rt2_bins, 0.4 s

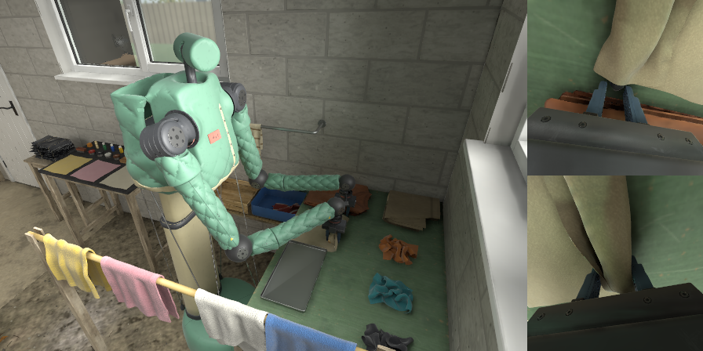R 614 197 817, 0 0 -100, 100 0 0, 43. L 623 411 819, 0 0 -100, -100 0 0, 28. Base. Camera 836 -1029 1974, -37 77 -53, 92 40 -6

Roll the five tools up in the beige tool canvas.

0 128 128 128 128 128 128 160 128 128 128 128 128 128 203 128 128 128
